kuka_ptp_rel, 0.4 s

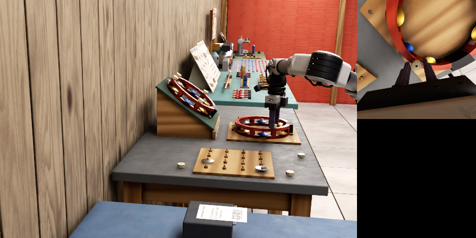R joints -52 108 85 134 74 81 -55, 567 -100 67, 1 -1 -100, -44 -90 0, 32. Torso joints 560. Base. Camera 798 1612 490, 8 -97 -23, -100 -9 1

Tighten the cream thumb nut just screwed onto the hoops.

PTP_REL {A1 0.06, A2 -0.18, A3 -0.02, A4 -0.21, A5 -0.17, A6 0.32, A7 -48.02}
